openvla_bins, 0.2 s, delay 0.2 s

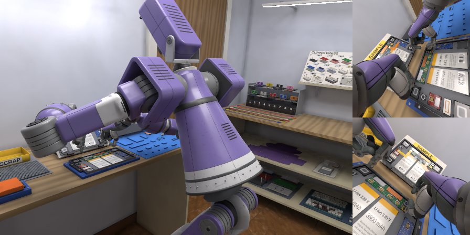R -332 137 1258, -18 95 27, -84 -29 47, 9, tips 17 30 106, 18 64 108, 7 43 74, -10 40 66. L -421 143 1141, -5 97 25, 4 26 -97, 0, tips 21 -44 80, 18 -48 125, 7 -43 74, -10 -40 66. Base. Camera 1316, 5 -97 -25

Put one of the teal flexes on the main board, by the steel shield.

146 125 149 128 101 118 22 128 128 128 128 128 128 128 128 128 128 128 128 141 127 147 128 126 127 0 128 128 128 128 128 128 128 128 128 128 128 128 128 128 128
